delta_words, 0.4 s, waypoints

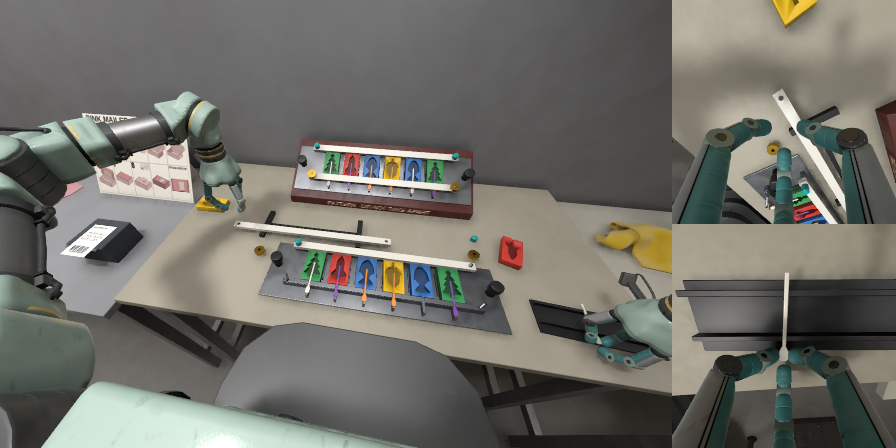R 560 516 140, 0 100 0, 72 0 -69, 12, tips 0 -15 146, 12 7 147, -12 7 147. L -289 424 478, 0 100 0, 15 0 99, 34, tips 0 25 147, 22 -12 147, -22 -12 147. Base. Camera 542, 0 73 69, 100 0 0

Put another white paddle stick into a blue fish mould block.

R left 1 up 12 close 12t500504498i495496497m506497497 L right 0 open 1t500500500i500500500m500500500 B500500500
